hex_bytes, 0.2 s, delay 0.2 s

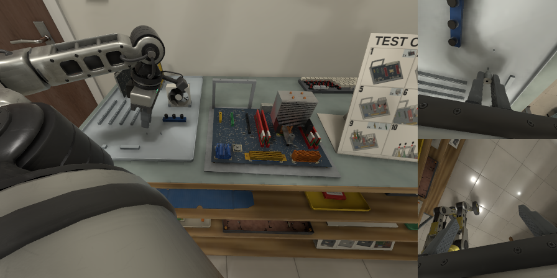R 515 101 -196, 0 100 0, 69 0 -72, 110. L -182 318 397, -26 97 0, 0 0 -100, 15. Base. Head 46 45. Camera 374, 0 70 71, 100 0 0

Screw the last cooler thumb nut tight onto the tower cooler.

800800800800800800000A117F96BF78A8465D5E9C800800800800800
